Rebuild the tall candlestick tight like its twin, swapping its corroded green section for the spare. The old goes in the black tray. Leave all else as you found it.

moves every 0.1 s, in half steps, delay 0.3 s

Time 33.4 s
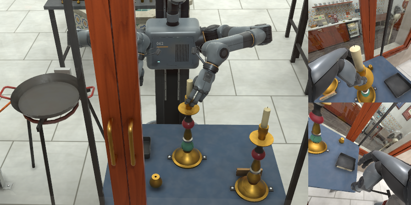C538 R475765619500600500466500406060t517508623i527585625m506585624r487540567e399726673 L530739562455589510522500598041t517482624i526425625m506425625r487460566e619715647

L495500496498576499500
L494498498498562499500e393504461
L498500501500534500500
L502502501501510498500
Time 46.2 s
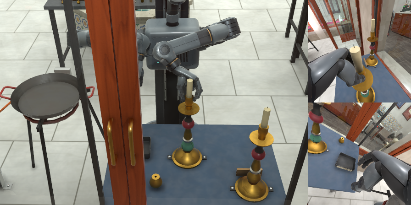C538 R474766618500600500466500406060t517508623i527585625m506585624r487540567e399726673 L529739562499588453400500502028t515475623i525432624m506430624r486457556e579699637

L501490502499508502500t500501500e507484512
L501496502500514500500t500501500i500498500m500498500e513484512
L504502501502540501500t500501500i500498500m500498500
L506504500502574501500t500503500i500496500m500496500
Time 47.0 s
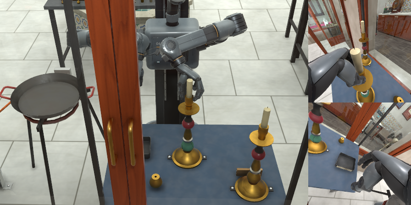C538 R474766618500600500466500406060t517508623i527585625m506585624r487540567e399726673 L529737562485588456405500533035t515479624i526428625m506426625r486457556e590697641

L502502494499598502500
L502502494499594502500r500501503
L502500492499590502500r500500502
L500500492500586500500e502542478
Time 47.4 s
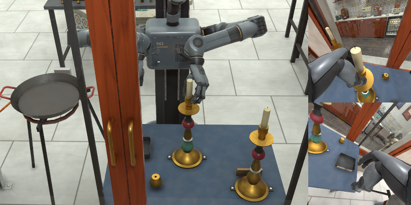C538 R475765618500600500466500406060t517508623i527585625m506585624r487540567e399725673 L530738562459589479454500589041t516482624i526425625m506425625r487459563e613704648

L498500493500586500500e485566452
L496502493500592500500
L498502491499596502500
L495500494499588502500
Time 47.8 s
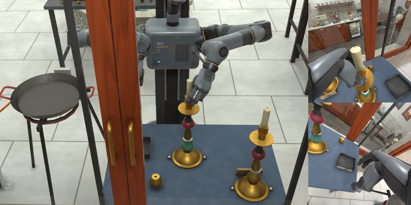C538 R475765619500600500466500406060t517508623i527585625m506585624r487540567e399726673 L530738562455589509519500598041t516482624i526425625m506425625r487460566e619711648

L495500496500578500500
L496500499500564500500e389512451
L498502499500538500500
hold
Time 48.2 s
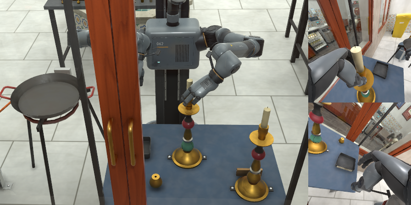C538 R475765618500600500466500406060t517508623i527585625m506585624r487540567e399726673 L530739562469588536576500565041t516482624i526425625m506425625r487459567e606723634

L504498501499502498500
hold
hold
L498500499500496500500t500496500i500503500m500503500
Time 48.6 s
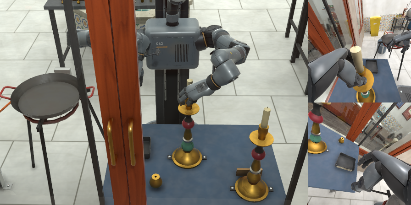C538 R474766618500600500466500406060t517508623i527585625m506585624r487540567e399725673 L529739562481588544592500539041t516482624i526425625m506425625r487459567e590724628

L500500500500492500500t500491500i499509500m500509500
L504500501500488500500t500496500i500501500m500502500
L504500499500482500500t501487497i500505499m500505498r500500498
L504500501500458500500t503475492i499510497m500511495r500500497
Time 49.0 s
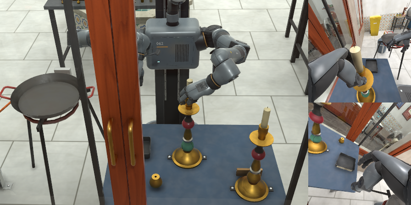C538 R474765618500600500466500406060t517508623i527585625m506585624r487540567e399725673 L530739562482588543592500539039t517481624i526426625m506425625r487459567e591724628

L503500503500434500500t504467487i499516495m500516493r500500497
L505498506499422502500t504468488m500514495r500500497
L503498505499418502500t504467487i499517495m500516494r500500497e580468561
L501498504500412500500t504467488m500517494r500500497
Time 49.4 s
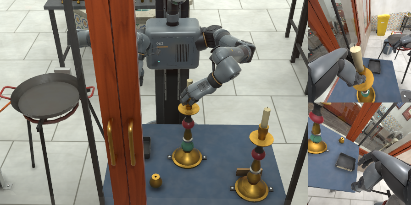C538 R474765618500600500466500406060t517508623i527585625m506585624r487540567e399725673 L530739562477588541587499550030t516476623i526430624m506429624r487459566e600725631

L501500504499410502500r500500497
L500500506501410502500
L498500506501410502500r500499497
L498498506500400500500e470466489
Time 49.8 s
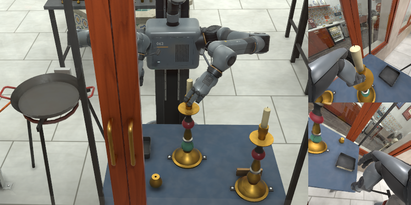C538 R474765619500600500466500406060t517508623i527585625m506585624r487540567e399726673 L530739562457589517536500593027t516475623i526431624m506430624r487459561e618720643

L496496505500388500500
L494494505500382500500r500499499e407460454
L495492503499382502500e381452457
L493490502500380500500e357454461
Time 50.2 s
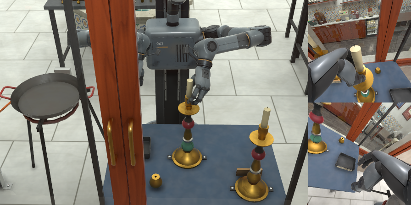C538 R475765618500600500466500406060t517508623i527585625m506585624r487540567e399726673 L530739563456589486469500595027t516475623i526431624m506430624r487459558e618714646

L493490502501384498500e343448481
L496488501498420499500e385458500
L499488502498466499500t508467487m500516494e448480506
hold
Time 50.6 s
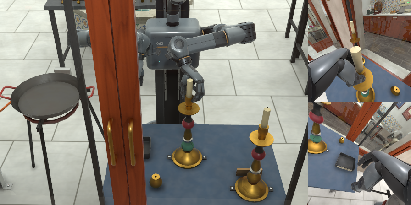C538 R474765619500600500466500406060t517508623i527585625m506585624r487540567e399726673 L530739562482589457407499537027t514475623i525432624m506431624r486458557e594705637

Lt508468488i499516495
Lt506472491i499513496m500514495
Lt502488497i500506498m500506498
L502488501499502502500t499500500i500499500m500499500e500488508
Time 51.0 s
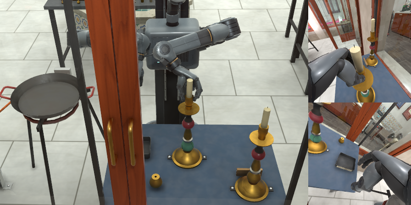C538 R474766618500600500466500406060t517508623i527585625m506585624r487540567e399726673 L529739562499588453400500502028t514475623i525431624m506430624r486458557e579699637

L502490501499508502500t500501500e505482512
L501494502500516500500t501500500i500498500m500498500e515482513
L504500501500544500500t501501500i500497500m500498500
L507504498502578501500t500504500i500495500m500496500
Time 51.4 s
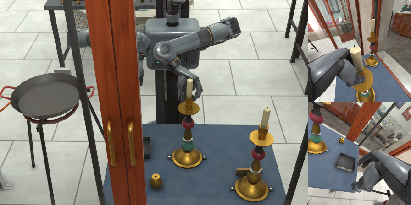C538 R474765618500600500466500406060t517508623i527585625m506585624r487540567e399726673 L530738562499588453400500503030t514477623i526431624m506430624r486458557e579698637

L509504498502596501500t501505500m500496500r500501505
L509502498500602500500t502503500m500498500r500502506
L505502497500602500500r500502507
L501502496500602500500m500501500r500501505
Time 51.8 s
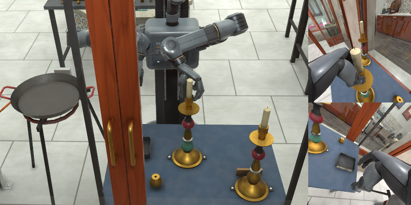C538 R474766618500600500466500406060t517508623i527585625m506585624r487540567e399725673 L530737562484588456406500535036t515479623i526427624m506426625r486458557e591697641

L502502494499598502500t501499500e564534529
L502502492501592502500r500500502
L502500492501588502500
L498498493499588502500e503548474
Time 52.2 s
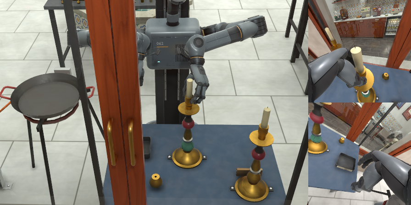C538 R475765618500600500466500406060t517508623i527585625m506585624r487540567e399725673 L530738562459589479455500589041t516482623i526425624m506424625r487460565e614704648

L496498493499586502500e485572450
L498502491500592500500
L498504491500596500500
L495500494500588500500
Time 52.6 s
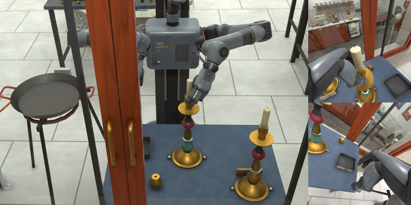C538 R475765619500600500466500406060t517508623i527585625m506585624r487540567e399725673 L530738562455589510521500598040t517481623i526425624m506425625r487460566e619712648

L492500498500576500500
L494500498500562500500e391510458
L498502499500536500500
hold
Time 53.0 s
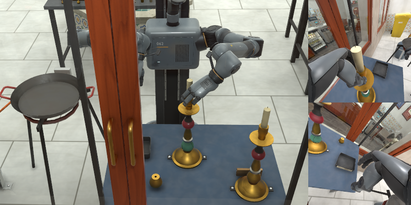C538 R475765618500600500466500406060t517508623i527585625m506585624r487540567e399726673 L530739562470588536577500564040t517481623i526425624m506425625r487460566e605723634

hold
hold
hold
L500500500500496500500t500499500m500501500
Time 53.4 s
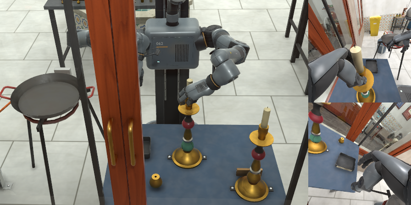C538 R474766618500600500466500406060t517508623i527585625m506585624r487540567e399725673 L529739562482588544592500538040t517481623i526425624m506425625r487460566e590724628

L499500502500492500500t500494500i499506500m500507500
L504500501500488500500t500489500i499511500m500511500
L504500501500482500500t500492499i500503500m500503499r500500499
L504500501500460500500t502481495i500506498m500508496r500500497
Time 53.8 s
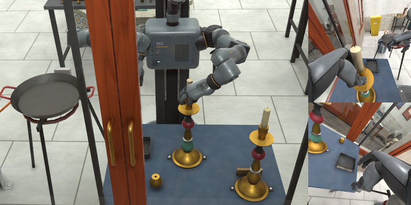C538 R474765618500600500466500406060t517508623i527585625m506585624r487540567e399725673 L530739562481588543592500540040t517481623i526425624m506425625r487460566e591724628

L505500504500436500500t504469489i499512496m500514493
L505500506499424502500t504466487i499514495m500514494r500500497
L503498505500416500500t503468489i499515496m500516495r500500497e582468561
L501498504500412500500t503468488i499516495r500500497
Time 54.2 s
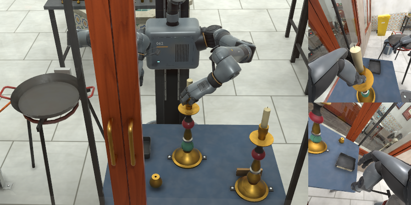C538 R474765618500600500466500406060t517508623i527585625m506585624r487540567e399725673 L530739562475588539583499555030t517477624i526431624m506430624r487460565e600725631

L501500504499410502500t504470489i499515496r500500497
L500500506501410502500t505466487i499517496m500517494r500500497
L498500506501410502500i499517495
L496500505502400501500m500517493r500499498e469464491
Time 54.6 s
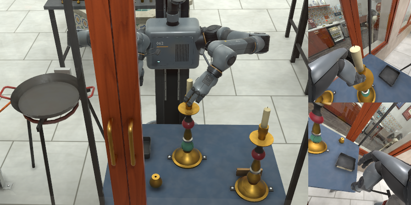C538 R475765619500600500466500406060t517508623i527585625m506585624r487540567e399725673 L530739562459589521544500590028t516475623i526431624m506431624r487460562e618720643

L496498505500388500500
L494494505500382500500t504467488i499516495m500516494r500499499
L494492505499380502500e378454454
L493490502500380500500t505468488r500499499e357452463
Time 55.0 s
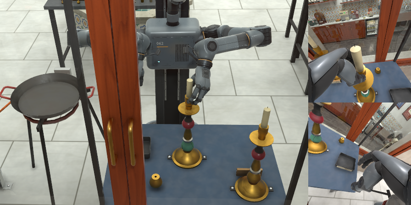C538 R475765619500600500466500406060t517508623i527585625m506585624r487540567e399725673 L530739562456589486469499595027t516475623i526431624m506431624r487460558e618713646

L493490502501382498500e341446481
L496488501501420498500t506469489i499514496m500515495r500499499e382456499
L498488501498466499500e446478505
Lt506470489
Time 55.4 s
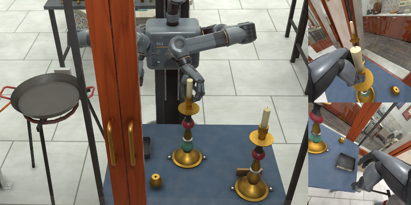C538 R474765618500600500466500406060t517508623i527585625m506585624r487540567e399726673 L530738562482588457407499538028t515475623i525432624m506431624r487458557e594705637

Lt507471490i499514496
Lt506475492i499511497m500513495
L502490501500502500500t502489498i500505499m500505499
L502490501500504500500t499500500i500499500m500499500e502488509
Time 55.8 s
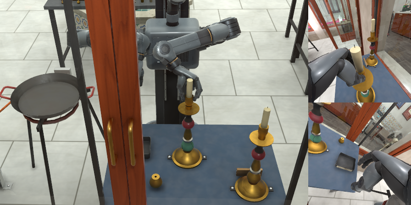C538 R474765618500600500466500406060t517508623i527585625m506585624r487540567e399725673 L529738562499588453400500502028t515475623i525431624m506431625r486457556e579699637

L502490501500508500500t500501500e503484511
L501494502500514500500t500500499i500498500m500498500e513484514
L504500501502542501500t501501500i500497500m500498500
L504504499502578501500t500503500i500495500m500496500r500500501
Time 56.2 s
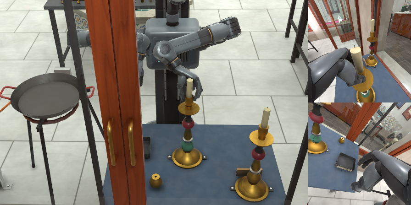C538 R474765618500600500466500406060t517508623i527585625m506585624r487540567e399725673 L530738562499588453400500504030t515477624i526431625m506430625r486457556e579698637

L509502498501596502500t501505500i500495500m500495500r500501505
L509502498499600502500t501503500i500498500m500497500r500503506
L505502497500604500500m500500499r500502507
L502502494500602500500t501500500r500501505e587536536
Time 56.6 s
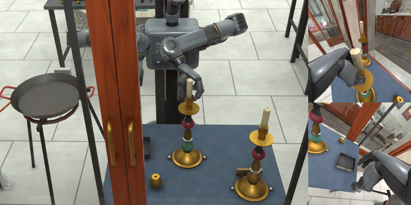C538 R474766618500600500466500406060t517508623i527585625m506585624r487540567e399726673 L529737562484588456406501535036t515479624i526427625m506427625r486457556e591697641

L502502494500598500500t501499500m500501500r500500504
L502502494499596502500
L502500492499592502500
L498498491499586502500e500548471
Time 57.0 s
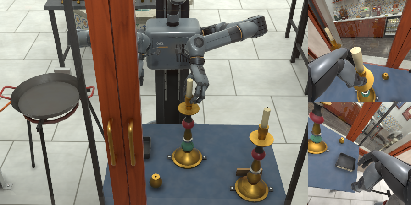C538 R475765618500600500466500406060t517508623i527585625m506585624r487540567e399726673 L530738562459589479455500590041t516482624i526425625m506425624r487460564e614704649

L496500493500588500500e482572447
L496504493502594501500
L498504491502594501500
L495500494499586502500
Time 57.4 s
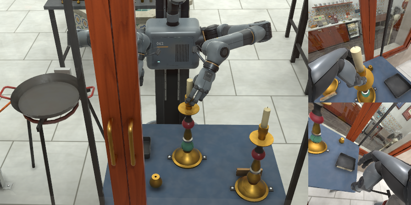C538 R475765619500600500466500406060t517508623i527585625m506585624r487540567e399726673 L530738562455589510522500598040t517482624i526425625m506425625r487460566e619712648

L494500498498576499500
L496500499498560499500e393508459
L498500499500532500500
hold
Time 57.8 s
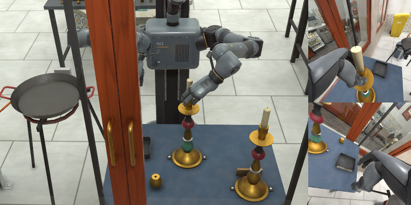C538 R475765618500600500466500406060t517508623i527585625m506585624r487540567e399726673 L530739562470588537578500563040t517482624i526425625m506425625r487460566e604723633

L504498501
hold
hold
L500500500500496500500t500496500i500504500m500505500
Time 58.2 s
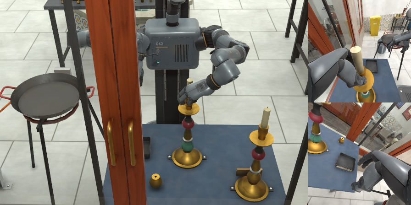C538 R474766618500600500466500406060t517508623i527585625m506585624r487540567e399726673 L529739562482588543592500539040t517481624i526425625m506425625r487460566e590724628

L500500500500492500500t500490500i499510500m500510500
L502500501500488500500t500496500i500502500m500502500
L504500501500482500500t501485496i500505498m500506497r500500498
L504500501500460500500t503472491i499511496m500512494r500500497
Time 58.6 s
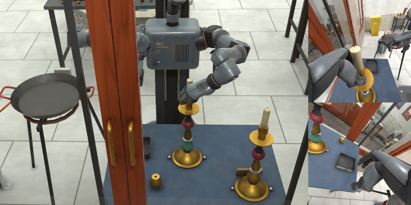C538 R474765618500600500466500406060t517508623i527585625m506585624r487540567e399726673 L530739562481588543592500540038t517481624i526426625m506426625r487460566e591724628

L503500503500436500500t504467487i499516495m500516493r500500497
L505498504500422500500t504467488m500515495r500500497
L503498505500416500500t504467487i499517495m500516494r500500497e582468561
L503498505499414502500m500517494r500500497
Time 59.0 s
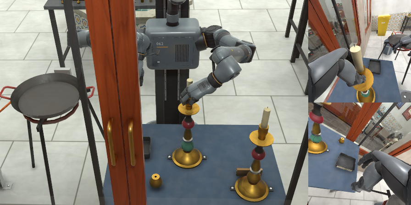C538 R474765618500600500466500406060t517508623i527585625m506585624r487540567e399726673 L530739562474588539583500555029t516476623i526431624m506430624r487460565e600725631

L503498505499410502500r500500497
L501498504499410502500
L500498506501408502500r500499498
L498498506502400501500e469462491
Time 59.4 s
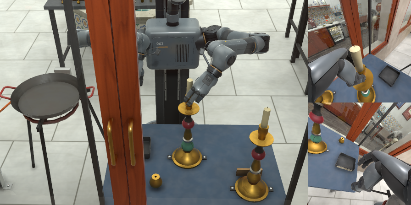C538 R474765619500600500466500406060t517508623i527585625m506585624r487540567e399726673 L530739562459589521544500590027t516475623i526431624m506430624r487460561e618720643

L496496505500390500500
L496494505499384502500t505467488r500499499
L495492503499382502500e380456455
L493490502500380500500e357452463
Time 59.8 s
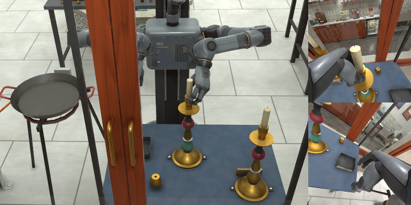C538 R474765618500600500466500406060t517508623i527585625m506585624r487540567e399726673 L530739562456589486468499595027t516475623i526431624m506430624r487459558e617713646

L493490502500384500500e345446482
L495488503498420499500e385456500
L499488502498468499500t506467488i499515496m500515495r500499499e448478506
L501488502499494502500
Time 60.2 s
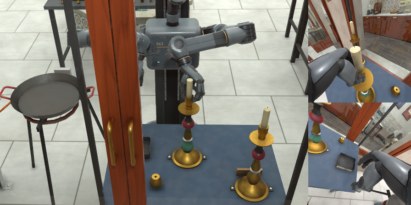C538 R474765618500600500466500406060t517508623i527585625m506585624r487540567e399726673 L530738562483589457407500537028t515475623i525432624m506431624r487458557e594705637

Lt507469489i499515496m500516494
Lt506473491i499512496m500513495
Lt502488497i500505498m500506498
L502488501499504502500t499500500i500499500m500499500e502488507
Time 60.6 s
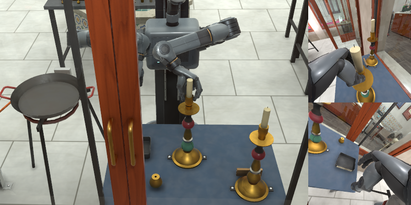C538 R474766618500600500466500406060t517508623i527585625m506585624r487540567e399726673 L529738562499588453400501502028t515475623i525432624m506430625r486457556e579699637

L502490501499508502500t500501500i500499500m500499500e507484512
L501496502500514500500t501501500i500498500m500499500e515484513
L504502501502544501500t501501500i500497500m500498500
L507506498502578501500t500504500i500496500m500496500r500500501
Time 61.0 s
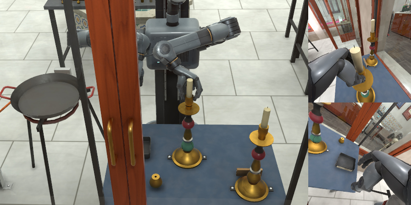C538 R474765618500600500466500406060t517508623i527585625m506585624r487540567e399725673 L530738562499588453400500502029t515476623i526431624m506430625r486457556e579698637

L509506498502596501500t501505500i500495501m500495500r500501505
L509502498499602502500t501503500i500498500m500497500
L505502497499604502500i500499500m500500499r500501505
L501502496500602500500t501500500m500501500r500501505e589538538
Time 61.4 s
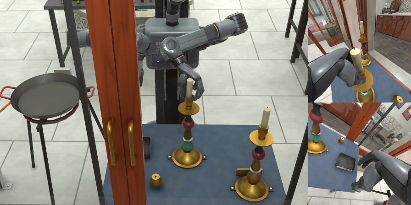C538 R474766618500600500466500406060t517508623i527585625m506585624r487540567e399725673 L530737562484588456406500535036t515479624i526428624m506426625r486457556e591697641

L502502494500600500500m500501500r500501505
L502502494499596502500t501499500
L502500492499592502500
L498500491499588502500e500548471
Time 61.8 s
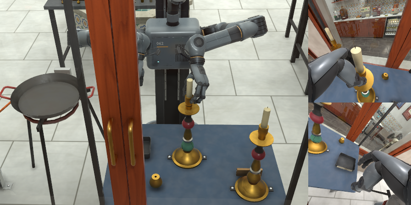C538 R475765618500600500466500406060t517508623i527585625m506585624r487540567e399726673 L530738562459589479455500589041t516482623i526425625m506424624r487459563e614704648

L496500493499586502500e482570447
L496504493502592501500
L498504493500596500500
L495500494500588500500
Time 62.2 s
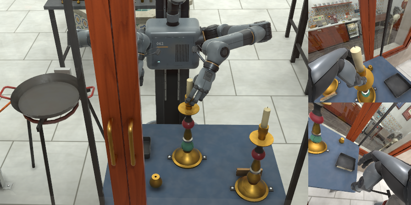C538 R475765619500600500466500406060t517508623i527585625m506585624r487540567e399726673 L530738562455589510523500597040t517482623i526425625m506425625r487459566e619712648

L495500496500574500500
L494500498498558499500e397508460
L498502499498532499500
L502502501500510500500
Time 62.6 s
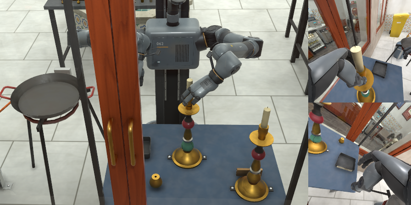C538 R475765618500600500466500406060t517508623i527585625m506585624r487540567e399726673 L530739562471588537578500562040t517482624i526425625m506425625r487459566e604723633

hold
hold
L500498500
Lt500499500i500502500m500502500
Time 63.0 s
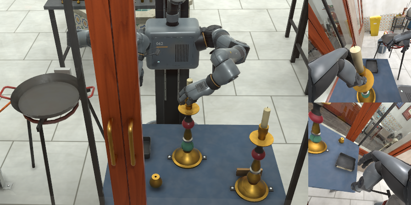C538 R474766618500600500466500406060t517508623i527585625m506585624r487540567e399725673 L529739562482588543592500539040t517482624i526425625m506425625r487459566e590724628

L500500500500496500500t500493500i499507500m500507500
L502500501500492500500t500494500i499506500m500506500
L504500501500490500500t501488498i500505499m500505498r500500499
L502500501500486500500t502477494i499509498m500510496r500500497
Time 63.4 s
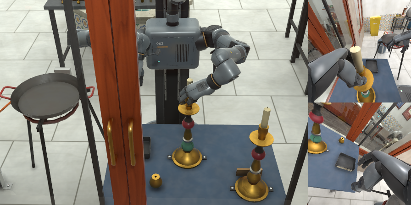C538 R474765618500600500466500406060t517508623i527585625m506585624r487540567e399725673 L530739562482588543592500539040t517481624i526425625m506425625r487459566e590724628

L502500501501464498500t504466487i499515495m500516493
L504498501500438500500i499515495r500500497
L505498504499424502500t504465487i499517495m500517494r500500497
L503498505499418502500t504466487e587472561
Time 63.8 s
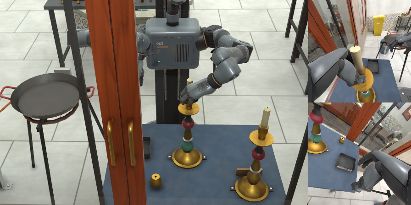C538 R474765618500600500466500406060t517508623i527585625m506585624r487540567e399725673 L530739562479588542589500545029t517476623i526431624m506430624r487459565e595725629

L503498505500412500500r500500497
L503500505500410500500
L503500505501410502500r500499497
L500500506501408502500
